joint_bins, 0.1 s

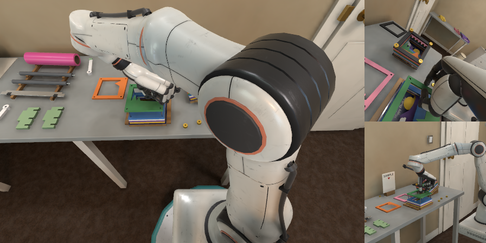R joints -46 11 96 -70 123 96, 451 232 861, 4 -1 -100, 0 -100 1, 1, tips 25 52 155, 26 83 156, 9 64 89, -14 60 80, -31 59 73. Torso joints 273. Base. Head 0 54. Camera 14 157 1329, 58 0 -81, 0 -100 0

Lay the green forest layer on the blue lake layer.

128 129 129 129 126 129 0 128 128 128 128 128 128 128 128 128 128 128 128 128 128 128 128 128 128 128 128 128
